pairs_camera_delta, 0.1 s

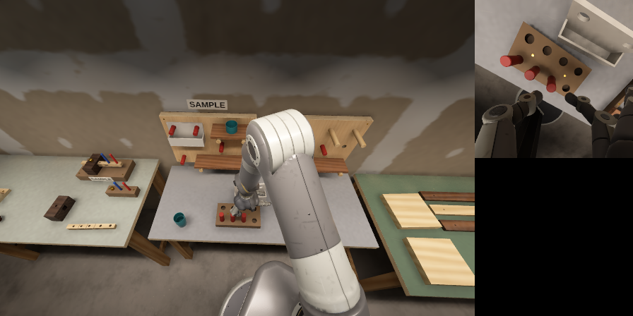R 40 264 926, 1 62 78, 88 -37 29, 42, tips 0 -33 175, 30 125 156, 0 32 178, -30 122 159. Base. Head 28 50. Camera 1044, 0 -64 -77

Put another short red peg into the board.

position x=-5 y=+10 z=+8 rotation rx=-1.2 ry=-0.4 rz=+0.3 grip=+1 thumb thumb_x=+0 thumb_y=-1 thumb_z=+0 index index_x=+0 index_y=+0 index_z=+0 middle middle_x=+0 middle_y=+0 middle_z=+0 ring ring_x=+0 ring_y=+4 ring_z=-4 | base forward=+0 left=+0 turn_left=+0.0
